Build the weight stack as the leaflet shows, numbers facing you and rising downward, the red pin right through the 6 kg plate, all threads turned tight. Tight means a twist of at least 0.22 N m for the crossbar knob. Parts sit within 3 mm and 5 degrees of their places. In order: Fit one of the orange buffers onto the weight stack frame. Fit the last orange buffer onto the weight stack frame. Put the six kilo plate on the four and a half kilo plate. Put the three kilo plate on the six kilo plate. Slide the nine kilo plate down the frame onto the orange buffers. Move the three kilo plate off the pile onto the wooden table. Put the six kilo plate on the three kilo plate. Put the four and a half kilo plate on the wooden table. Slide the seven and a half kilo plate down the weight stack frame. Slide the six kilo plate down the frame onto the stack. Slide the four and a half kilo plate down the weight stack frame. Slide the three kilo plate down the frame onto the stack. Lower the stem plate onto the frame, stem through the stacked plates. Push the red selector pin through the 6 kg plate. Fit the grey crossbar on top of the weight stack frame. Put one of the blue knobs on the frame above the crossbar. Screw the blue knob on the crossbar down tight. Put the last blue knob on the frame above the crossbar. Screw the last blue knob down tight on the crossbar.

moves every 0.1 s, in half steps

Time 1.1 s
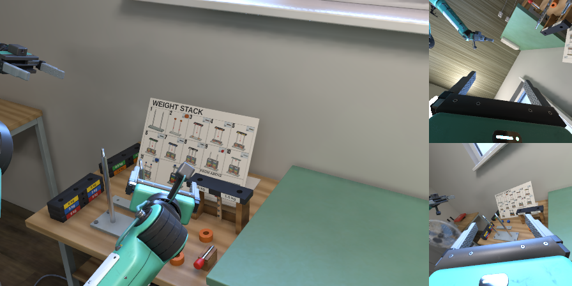C529 R473631447495517598594533499110e418655328 L392602522587519454539531587110e251592545

R498498499 L498498499
R498494499 L498494499
R499484497e502486501 L499484497e502486501
R499470497e499470502 L499470497e502470501
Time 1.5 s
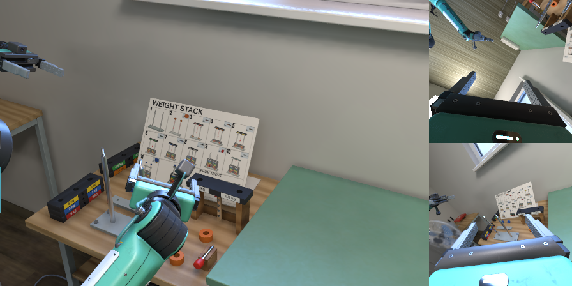C529 R473628447495517598594533499110e418653328 L392600522587519454539531586110e251591545

R498456499e502458501 L498456496e500458500
R497448498e507454500 L497446498e500454500
R498444496e508454498 L498444499e502452501
R499452497e506458499 L498452499e502456501
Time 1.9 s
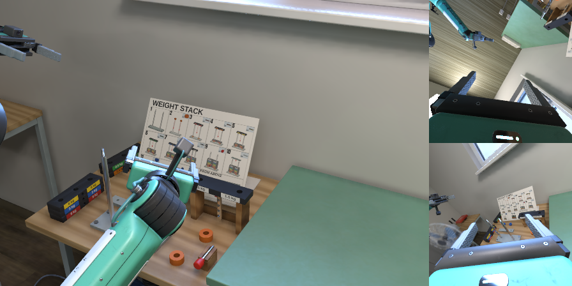C529 R473617447495517598594533499110e419644328 L392589522587519454539531587110e251581545

R498458499e503460499 L499458497e502460501
R498460499e502460501 L499460497e502462501
R498460499e499460502 L499460497e502462501
R499456497e501458503 L498456499e500460500
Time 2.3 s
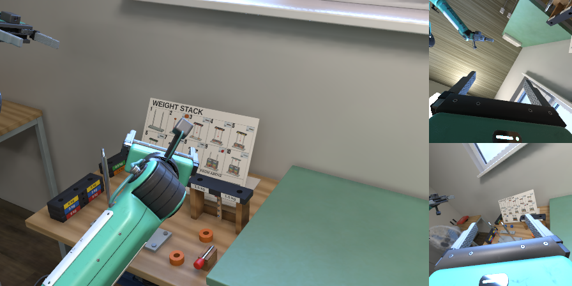C529 R473609447495517598594533499110e419635328 L392580522587519454539531586110e251572545

R499456497e502456501 L497456498e500456500
R498458499e500458500 L497458498e500458500
R497464498e496460502 L499464497e502462501
R498476496e493470503 L499476497e502474501
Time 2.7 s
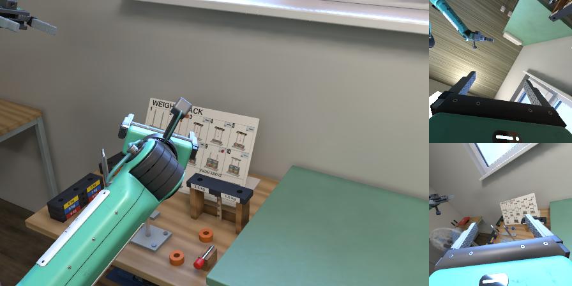C529 R473601447495517598594533499110e418626328 L392572522587519454540531587110e251563545

Re497486501 Le500490500
R498498499
L498498499
hold
hold
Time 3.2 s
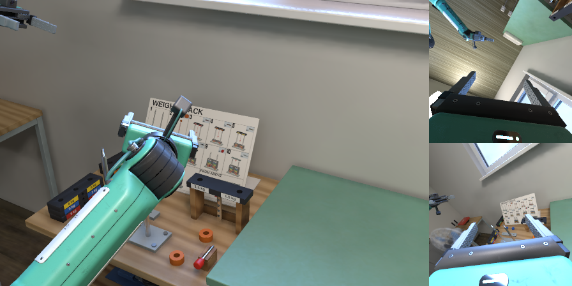C529 R473600447495517598594533499110e418624328 L392572522587519454539531587110e251562545

B501499500
B505494500
B512485500
B520475500
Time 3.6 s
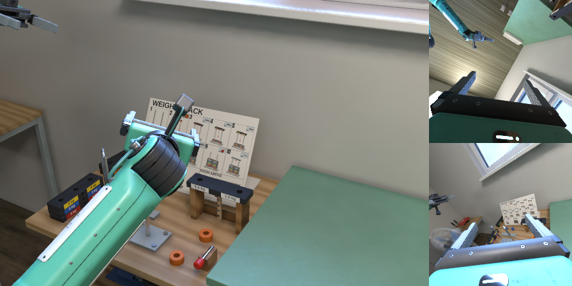C529 R475600447495517598595532499110e421624329 L394571522587518454540531587110e255562546

B528466499
B533460499
B538454499
B540451500
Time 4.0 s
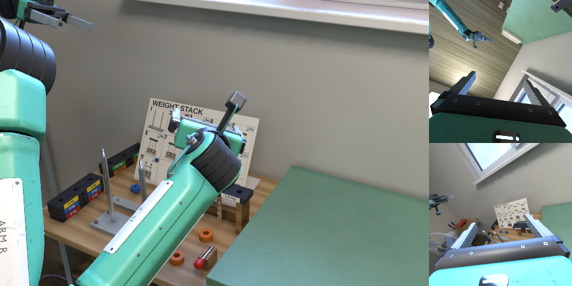C529 R498600451495517598594533499110e443624333 L417572527587519454540531586110e277562550

B541450500
B540451499
B538453499
B535457499
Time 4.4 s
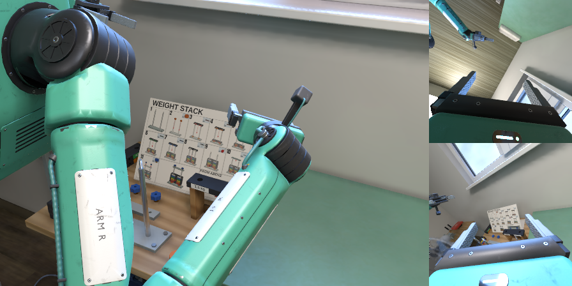C529 R522600456495517598594533499110e469624338 L441572531586519453540531586110e303562555

B530463500
B524471500
B517480500
B509489499
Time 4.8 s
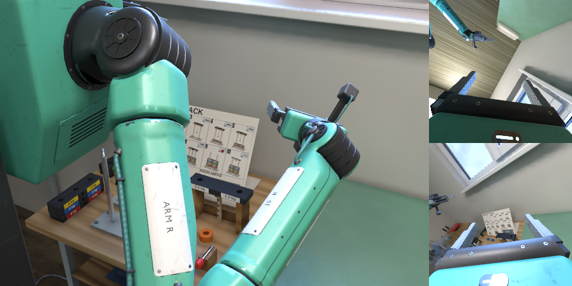C529 R543601459495517598594533499110e485624341 L462572535586519453540531586110e320562558

hold
hold
hold
hold
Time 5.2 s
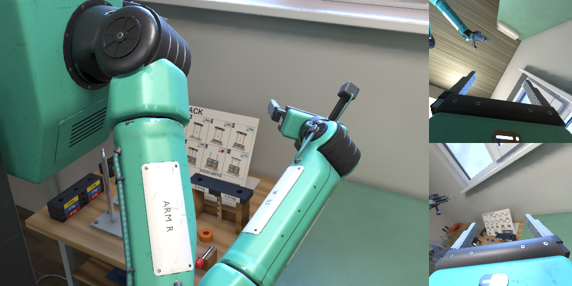C529 R542600459495517598594533499110e486624341 L461571534586519453540531586110e321562559

hold
hold
hold
hold
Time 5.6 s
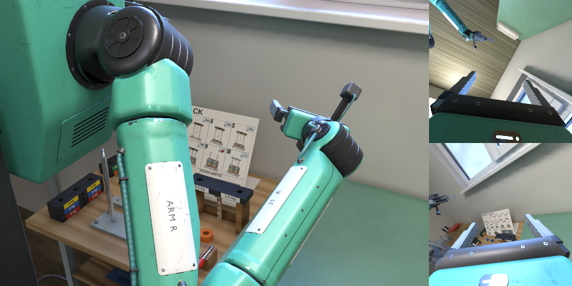C529 R543600459495517598594533499110e487624341 L462572535586519453540531586110e321562559

hold
hold
hold
L500500500497498501500
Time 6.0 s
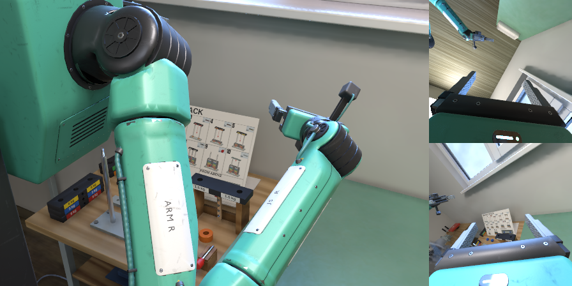C529 R543600459495517598594533499110e487624341 L462572535586519453540531586110e321562559

L500500500490496500500
L497498501483492500500
L498500503477488501500
L495502507469486503500e490528490
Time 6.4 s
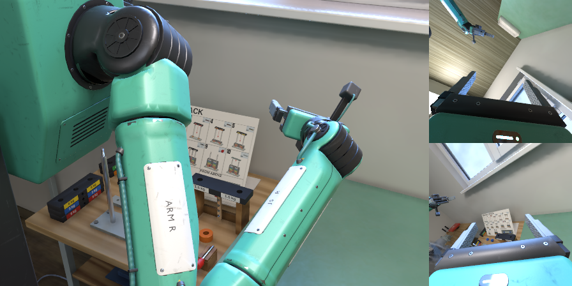C529 R543600459495517598594533499110e487624341 L462572536588515456536539585110e320564558

L496504509462484503500e489538488
L494506515456480504500e484540484
L492510519451478505500e479540481
L490516522443476505500e479542478
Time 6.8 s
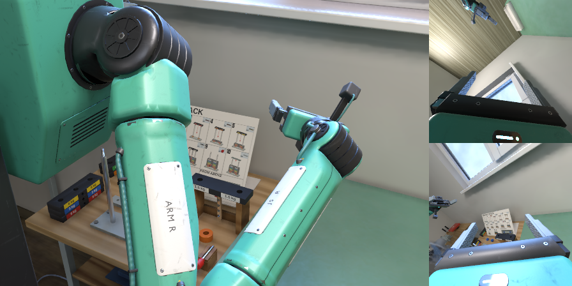C529 R543600459495517598594533499110e487624341 L461574539594505466522568570110e316572555

L486520527441474505500e474542475
L481526531438472506500e470544470
L476532535432470507500
L471542536429470507500
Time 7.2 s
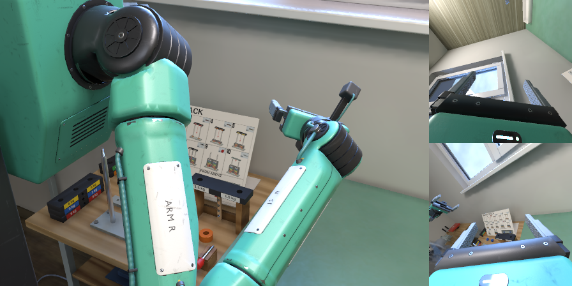C529 R543600459495517598594533499110e487624341 L458579546599498486507594534110e310580548

L466548535429468507500
L462556534428468506500
L459564532427466508500
L454570529428466509500e465522459
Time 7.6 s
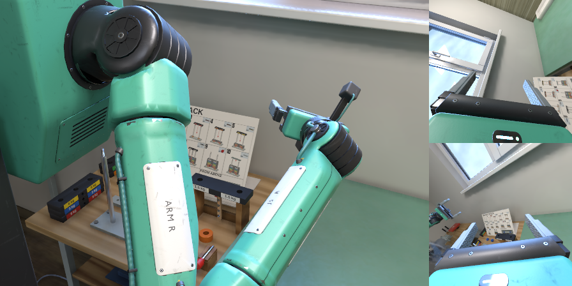C529 R543600459495517598594533499110e487624341 L450592554599503511499598480110e303588539

L448572523431466508500e464514461
L444574518434466508500e464510461
L444574510437466507500e468508461
L442574504439466507500
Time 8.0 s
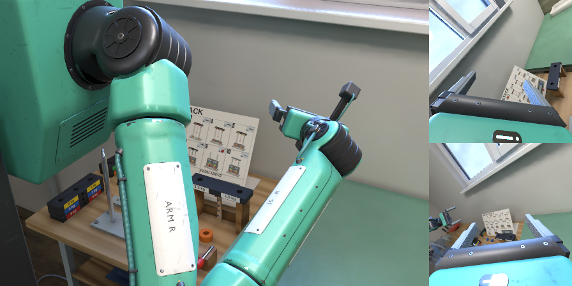C529 R543600459495517598594533499110e487624341 L440606558594517528504580440110e295590530

L442572499444466508500
L444566493448468508500
L446560490453472509500e476496474
L449556487458474508500
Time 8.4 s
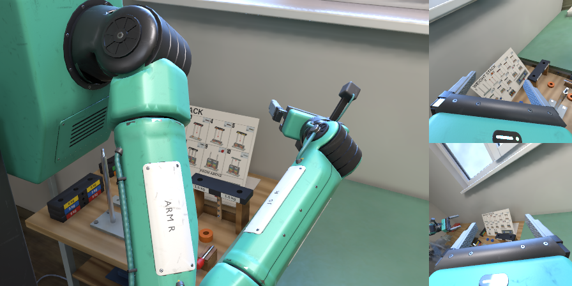C529 R543600459495517598594533499110e487624341 L428621558584537539518549415110e289590524

L455548484465476508500
L460538484471480507500
L466532486477484506500e489494485
L475524487482486505500
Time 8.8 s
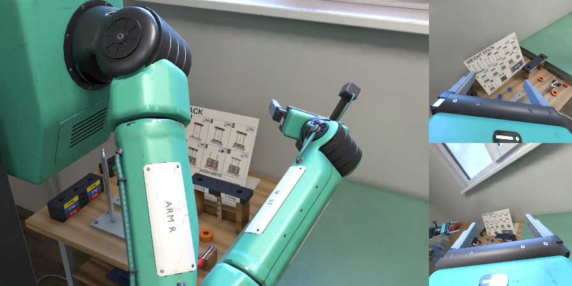C529 R543600459495517598594533499110e487624341 L417632555575552541532526409110e286588520

L482516490488490504500
L490508493493496503500
L495502497497498501500
hold
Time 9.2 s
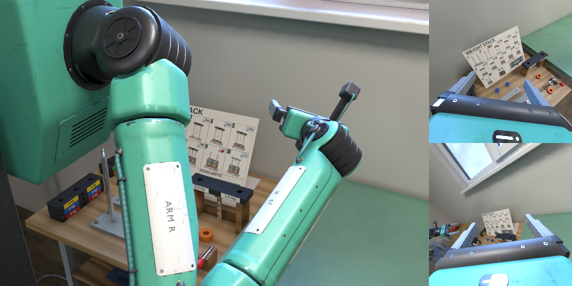C529 R543600459495517598594533499110e487624341 L415635554572556541536521409110e285588519

hold
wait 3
L501496496
hold
hold
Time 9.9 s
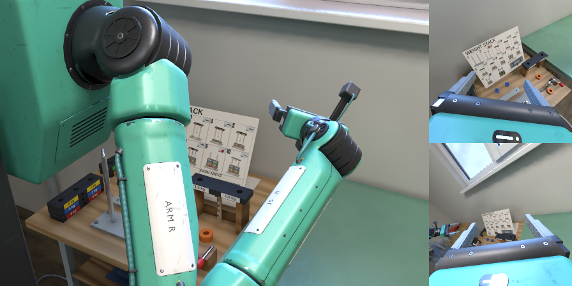C529 R543600459495517598594533499110e487624341 L415634554572556541536521409110e285588519

hold
L497500501498498499500
L493506510491490499500
L489520524475474497500e507526493
L481536538458456493500e513546485
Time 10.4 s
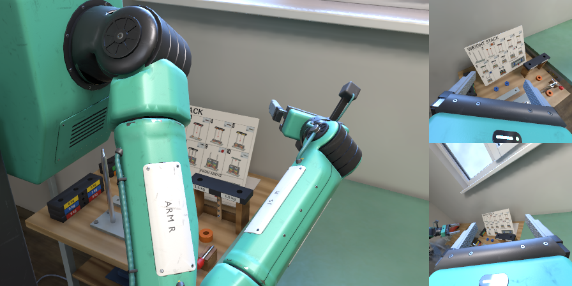C529 R543600459495517598594533499110e487624341 L414636556569559543545512411110e285590518

L468552546441438491500e517558478
L456564543426424488500e523568470
L448574530413412486500e529578462
L443582509403404486500e533582452
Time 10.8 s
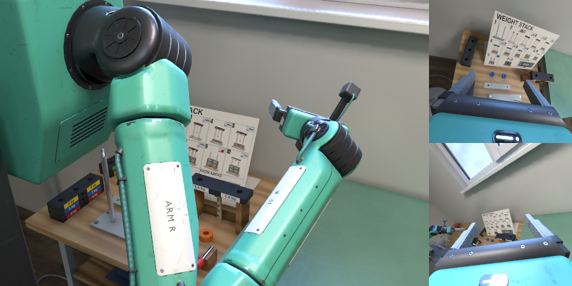C529 R543600459495517598594533499110e487624341 L405650566551577539583468454110e290604512

L444580483395402486500e536582444
L448570459394406485500e537578438
L455556442395414486500e537570436
L463538433399426489500e536560437
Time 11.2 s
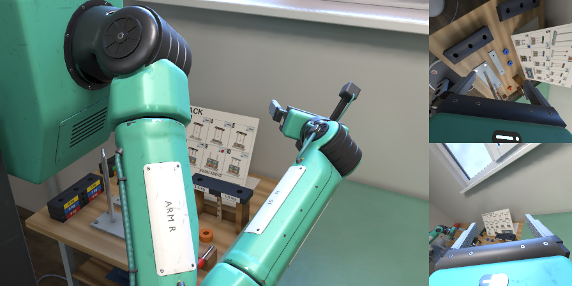C529 R543600459495517598594533499110e487624341 L394666559545589503578459548110e298621498

L472520435411440492500e533550445
L478510444427454493500e527538453
L483502457446468494500e520526463
L489498473466482496500e513516477
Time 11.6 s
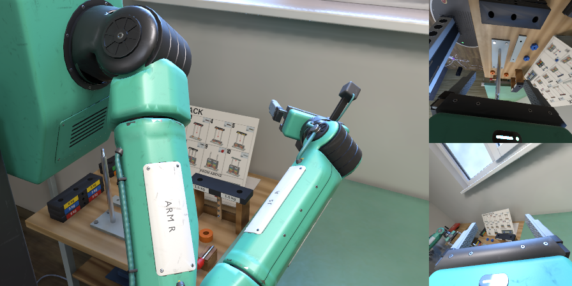C529 R543600459495517598594533499110e487624341 L389668547555579472551495586110e304630488

L496498488487492498500
hold
hold
hold
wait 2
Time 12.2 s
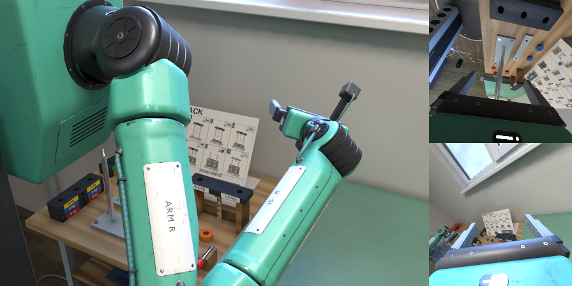C529 R543600459495517598594533499110e487624341 L389668546557577469548499588110e305631487

R499498502503500499500
R500496507506502502500e499504504
R500492514512502503500e498506506
R501490523518504505500e498510511
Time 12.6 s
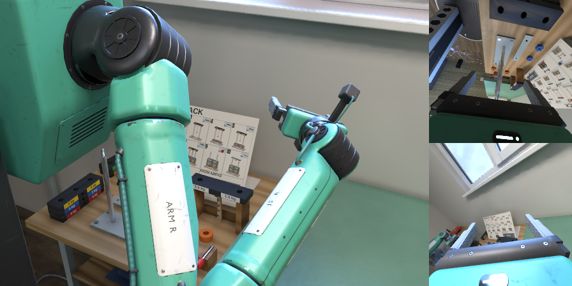C529 R543599462496511599594534500110e487625342 L389668546557577470548499588110e305631487

R504488529524506507500e494516515
R506488533528510509500e492518519
R508490537528514512500e491522523
R512494540531516514500e491524528
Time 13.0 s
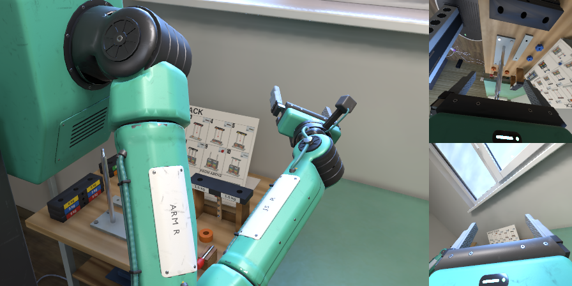C529 R544598469503493600591540500110e486629346 L389668546557577470548499588110e305631487

R515498542532520517500e490526532
R517510546529524522500e488526535
R519524550524528526500e488528538
R517538553517530531500e489528541
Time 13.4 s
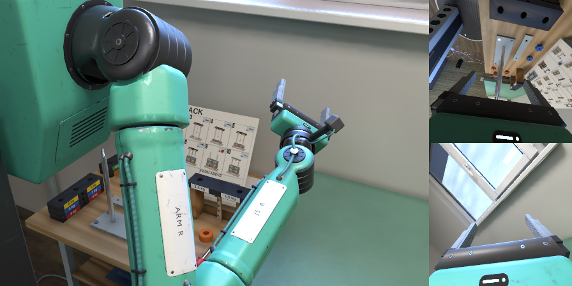C529 R549601481526474593582557493110e483635354 L389668546557577470548499588110e305630487

R510556556510530536500e489528544
R500576560503530538500e491528545
R487592569493528539500e493526549
R475594572483526535500e505524552
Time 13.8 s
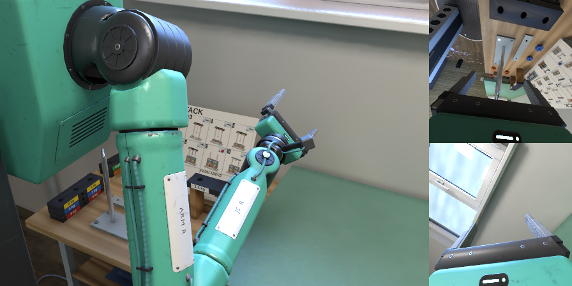C529 R548619496551485584560577477110e481641365 L389668546557577470548499588110e305631487

R465592576474520528500e519524557
R455586576468518522500e527524563
R444584571462512520500e531520565 L499498497
R431584565457508517500e532516566
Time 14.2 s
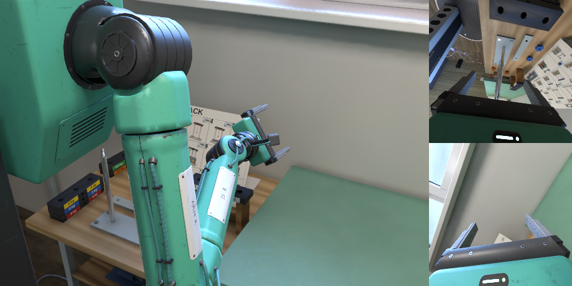C529 R537638512562514577543576452110e484647378 L389669546557577469548499588110e304631486

R419580554455504513500e531514565
R413574542453500509500e529512564
R411568531449496507500e527508563
R414562519450494502500e526506561
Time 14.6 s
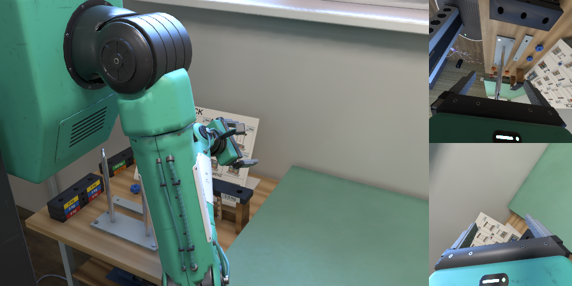C529 R518654521560544567540556428110e489649392 L389668546557577469548499588110e304630486

R418554507452494499500e524504557
R425546497455492498500e521502554
R432538490456492497500e519500550
R441532484460492494500e517498546
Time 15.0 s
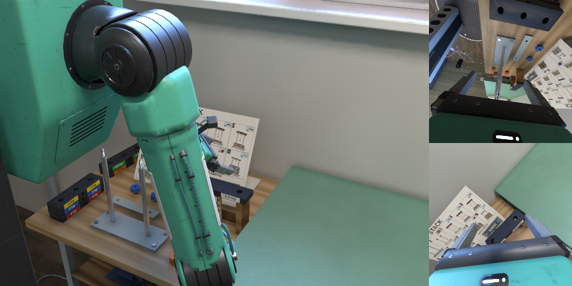C529 R503663521559561554545532416110e493650403 L389669546557577469548499588110e304630486

R450524480464492492500e516498540
R460520480468492493500e512498535
R468514480475494495500e511498530
R475510483479496495500e507498525
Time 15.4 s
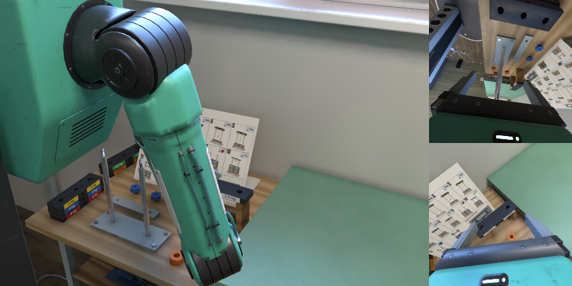C529 R494667517560569542550509414110e496649411 L389669546557577469548499588110e304630486

R483506486483496496500e505498518
R491502489489498498500e502498511
hold
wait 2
R499500497
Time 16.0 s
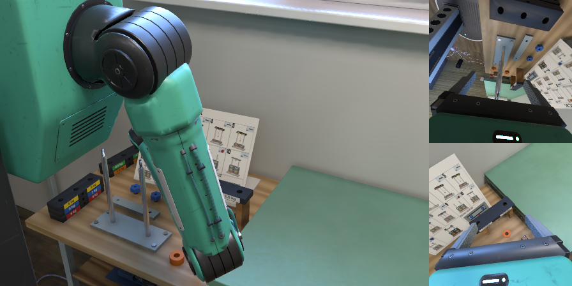C529 R491668515561571537552500415110e497649413 L389669546557577469548499588110e304630486

hold
R501498496
hold
R501498496
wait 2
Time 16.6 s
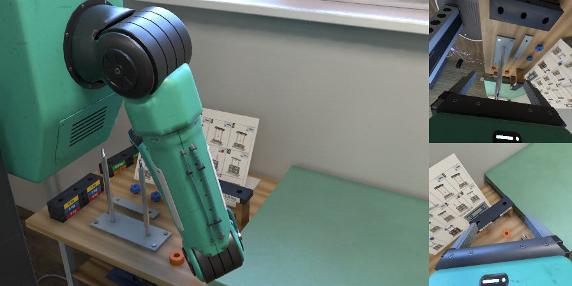C529 R491668515560571537552500414110e497649413 L389669546557577469548499588110e304630486

R504528498500498500460
R506560499500498500460
R507586500500500500464
R506600502
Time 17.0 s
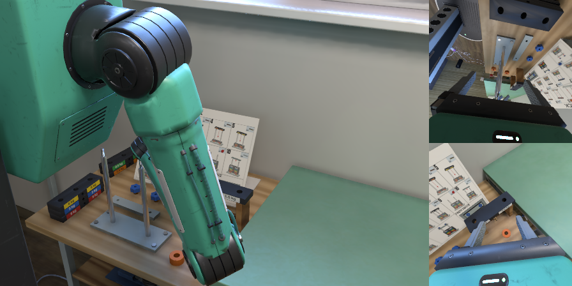C529 R492679516560571537552500415070e497649411 L389669546557577469548499588110e304630486

R507610500
R506610499
R506606499
R504596501
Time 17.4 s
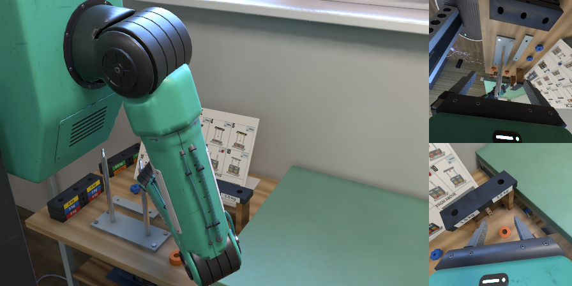C529 R493700516561570537552500415062e495649411 L389669546557577470548499588110e304630486

R503578499
R501554498
R499528497
hold
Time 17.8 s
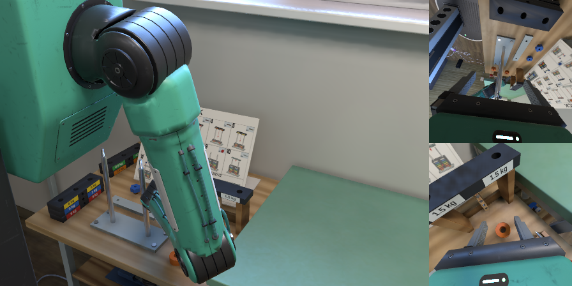C529 R494716516561570537552500415062e493650413 L389669546557577469548499588110e304630486

hold
hold
hold
R501498498
R503498499
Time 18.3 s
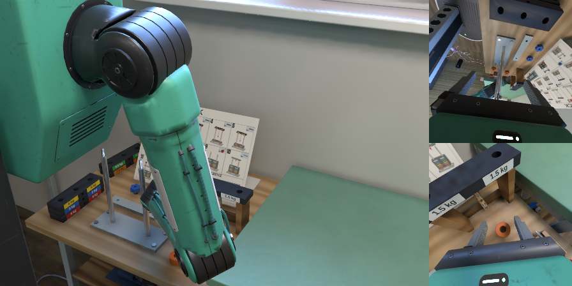C529 R494716516560571537552500415062e493650413 L389669546557577469548499588110e304630486

R503496499
hold
hold
hold
R499518497
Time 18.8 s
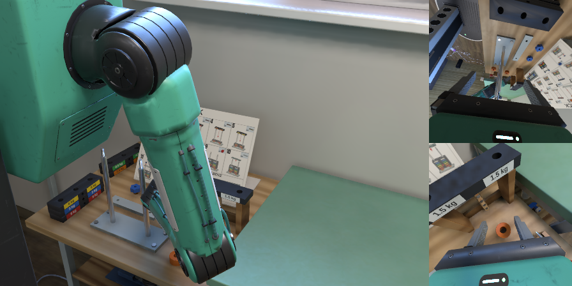C529 R494716516560571537552500415062e493650413 L389669546557577469548499588110e304630486

R498538496
R496542495
R498536496
R499532497
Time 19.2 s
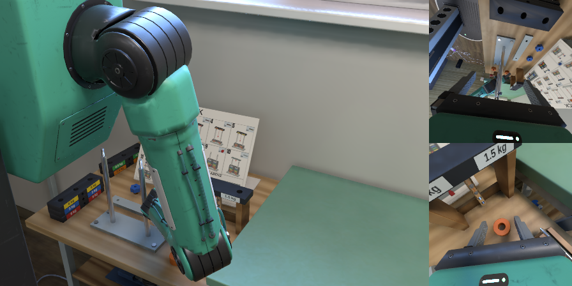C529 R493723516560571537552500415062e491650415 L389669546557577469548499588110e304630486

R501526498
R501516498
hold
hold
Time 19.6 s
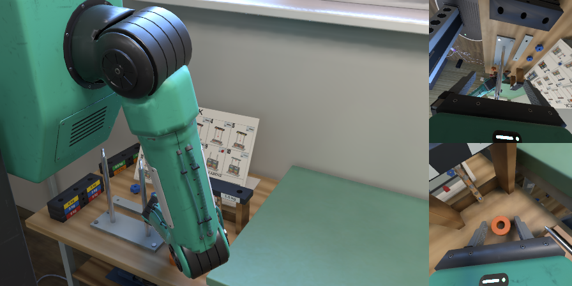C529 R493728516560570537552500415062e490650417 L389669546557577469548499588110e304630486

R499498497500500500460
R499498497500500500460
R501498498500500500460
R501498498500500500460
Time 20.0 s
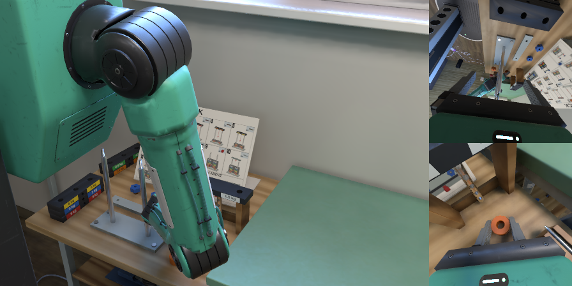C529 R493728516560571537552500415040e490650417 L389669546557577469548499588110e304630486

hold
hold
R499470497
R502438497499498502500
R509410494499492502500
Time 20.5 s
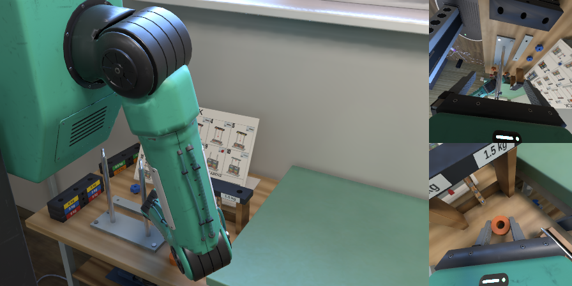C529 R493724516560571537553500415040e492650414 L389669546557576469548499588110e304630486

R517398490499486502500
R521392488498480503500
R522390486495476504500
R511390488495472504500
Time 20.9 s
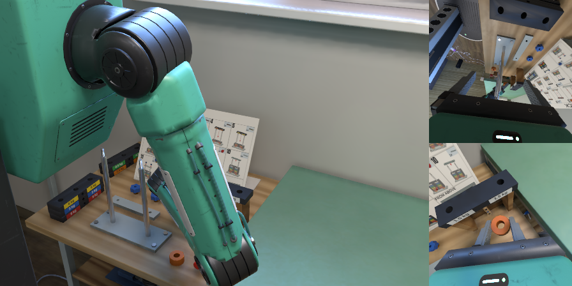C529 R497699514552573543564499423040e505647406 L389669546557577469548499588110e304630486

R495392494496470502500
R471396500499466502500
R451404505499462502500
R431412508499460502500
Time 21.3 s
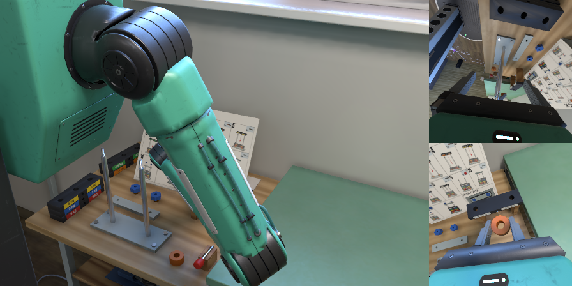C529 R491677514539575553582499442040e516642404 L389669546557577469548499588110e304630486

R416422513501462503500e506500531
R408430514502462501500e491506538
R402432515502462501500
R402436515502462501500
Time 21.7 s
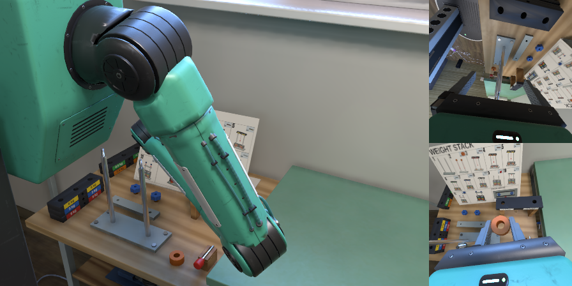C529 R472661518521576562595500468040e515643412 L389669546557577469548499588110e304631486

R402438515503462502500
R401442514503462502500
R399446513503462499500e474502562
R397458509504462501500e470502557
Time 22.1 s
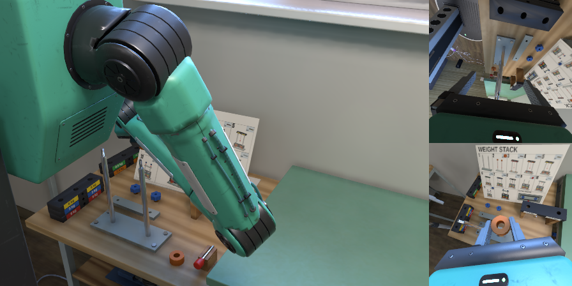C529 R453650521505575566600501492040e511643426 L389669546557577469548499588110e304630486

R395476505504462501500e472500548
R398506500506464502500e474502531
R409532495506470502500e478504511
R430540493506478502500
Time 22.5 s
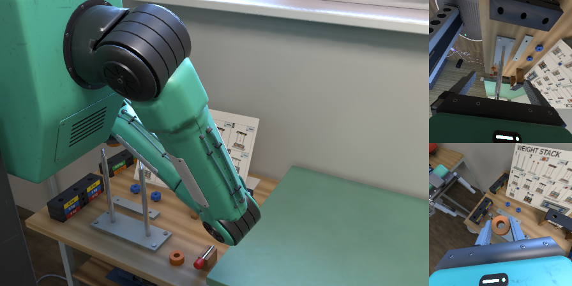C529 R430648523487572568598501519040e505644433 L388669546557577469548499588110e304630486

R453534494504484501500
R477518494503492499500
hold
R501500496
